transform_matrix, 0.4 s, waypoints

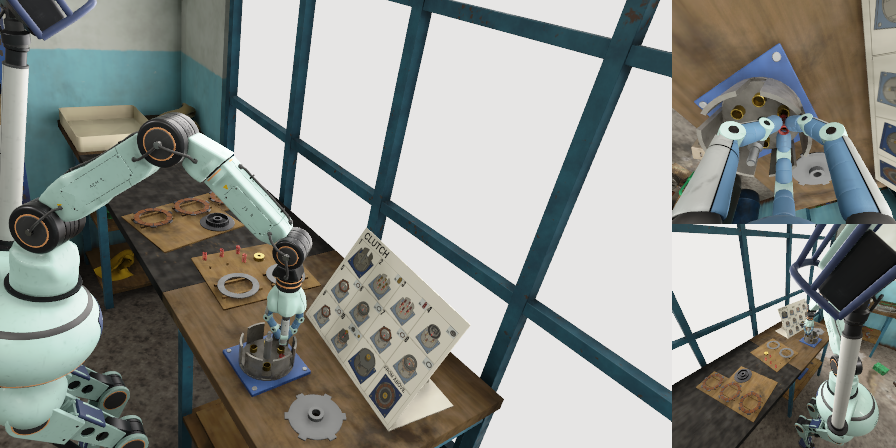R 388 -393 73, 1 -1 -100, 50 -86 2, 7, tips 0 -11 146, 9 5 146, -12 6 145. Base. Camera -160 -1184 922, 56 68 -48, 81 -57 15
matrix: 0.865 0.502 0.007 0.388 0.502 -0.865 -0.014 -0.393 -0.001 0.015 -1.000 0.073; gripper: 0.007; thumb: 0.000 -0.011 0.146; index: 0.009 0.005 0.146; middle: -0.012 0.006 0.145
base: 0.000 0.000 0.000

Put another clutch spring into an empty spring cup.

matrix: 0.865 0.502 0.006 0.389 0.502 -0.864 -0.022 -0.392 -0.006 0.022 -1.000 0.055; gripper: 0.000; thumb: -0.001 -0.003 0.141; index: -0.002 0.001 0.140; middle: 0.001 0.000 0.137
